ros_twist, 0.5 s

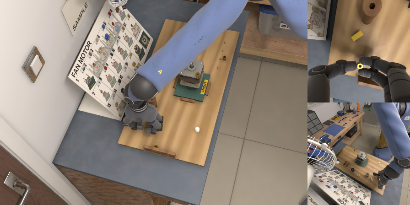R 779 -619 51, 0 0 -100, -88 47 0, 2, tips 0 -15 158, 15 10 160, -15 10 160. Base. Camera 863 11 1330, -11 -49 -87, -92 37 -10

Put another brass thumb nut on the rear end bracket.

twist: {linear: {x: -0.186, y: -0.109, z: 0.132}, angular: {x: -0.01, y: 0.00, z: -0.67}}
gripper: {position: 0.000}
thumb: {thumb_x: 0.000, thumb_y: 0.000, thumb_z: 0.000}
index: {index_x: 0.000, index_y: 0.000, index_z: 0.000}
middle: {middle_x: 0.000, middle_y: 0.000, middle_z: 0.000}
cmd_vel: {linear: {x: 0.000, y: 0.000}, angular: {z: 0.002}}
